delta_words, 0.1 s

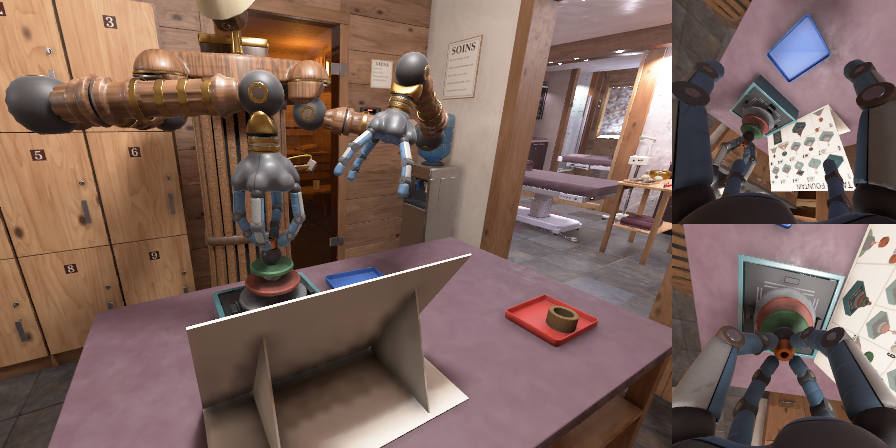R -137 240 619, 0 100 0, -11 0 -99, 30, tips 0 -25 178, 25 0 178, 0 25 177, -25 0 178. L 100 151 796, -30 94 -17, 82 34 45, 195, tips 0 110 179, 110 0 179, 0 -110 179, -110 0 178. Base. Camera 469, 0 32 95, 100 -1 0

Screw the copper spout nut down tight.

R near 1 ccw 23 close 1t500500500i500500500m500500500r500500500 L right 0t500500500i500500500m500500500r500500500 B500500500
